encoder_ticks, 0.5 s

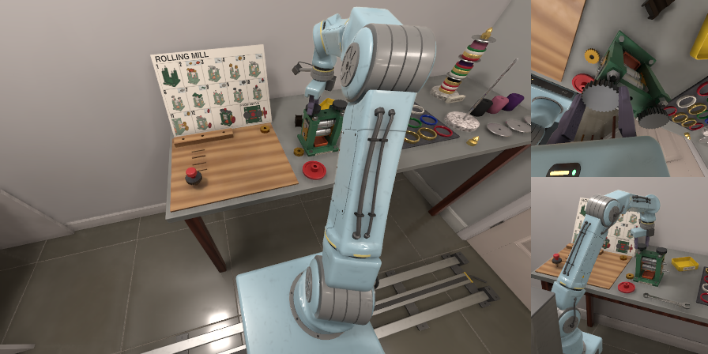R joints 21 28 6 79 -28 87 93, 584 -157 176, 1 0 -100, 73 -68 0, 48. Torso joints 375. Base. Camera 14 166 557, 61 -16 -78, -25 -97 0
2286,2369,2120,2945,1728,3034,3109,48,375,0,0,2048

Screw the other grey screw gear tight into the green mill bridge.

2212,2338,1983,2997,1798,3012,3736,39,375,0,0,2048
